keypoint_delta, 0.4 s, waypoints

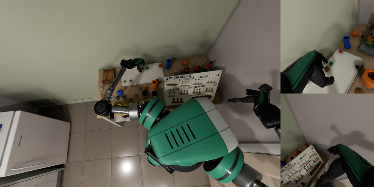R 432 632 216, -32 84 44, 90 13 42, 96, tips 15 -12 123, 21 106 124, 4 106 125, -13 107 122, -28 104 102. L -66 909 582, 23 97 -5, -36 3 -93, 33, tips 15 -14 124, 15 -80 125, 6 -44 74, -10 -40 66, -21 -39 59. Base. Camera 1070, -9 93 36, 100 9 0

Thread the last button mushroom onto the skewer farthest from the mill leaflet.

R500500500t500500500 L456620583569480512533483510t500501500i500500500m500500500l500500500 B500500500
